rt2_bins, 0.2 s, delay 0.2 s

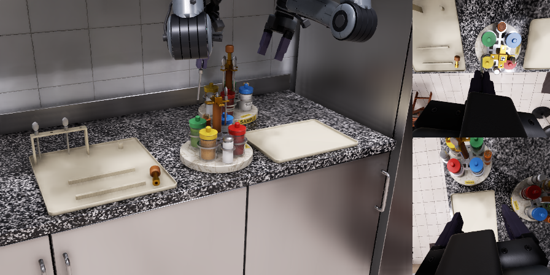R 269 -165 1147, -3 37 -93, 100 9 0, 80. L 203 119 1161, 7 8 -99, -24 -97 -10, 6. Base. Camera -1056 720 1522, 83 -41 -39, -44 -90 1

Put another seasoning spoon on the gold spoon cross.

0 128 128 128 128 128 128 38 125 120 120 125 131 133 255 128 128 128
